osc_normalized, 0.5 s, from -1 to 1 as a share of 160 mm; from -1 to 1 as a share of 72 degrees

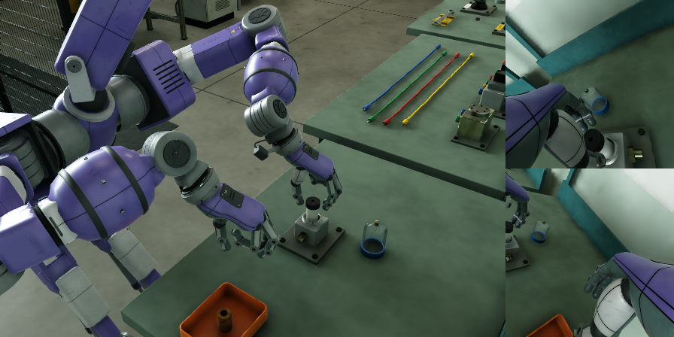R 524 -80 192, 0 0 -100, 92 39 0, 46, tips 15 16 125, 24 77 125, 6 78 125, -10 40 66. L 535 179 114, 0 0 -100, -94 -35 0, 40, tips 15 -19 125, 24 -74 126, 7 -74 125, -10 -40 66. Base. Camera 865 -574 780, -44 69 -58, 85 53 -3

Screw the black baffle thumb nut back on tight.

[0.000, 0.000, 0.000, 0.000, 0.000, 0.000, 0.04, 0.000, 0.000, 0.000, 0.000, 0.000, 0.000, 0.000, 0.000, 0.000, 0.000, 0.000, 0.000, 0.000, 0.000, 0.000, 0.000, 0.000, 0.000, 0.48, 0.002, -0.054, -0.006, 0.000, 0.054, -0.003, 0.000, 0.045, 0.004, 0.000, 0.000, 0.000, 0.000, 0.000, 0.000]
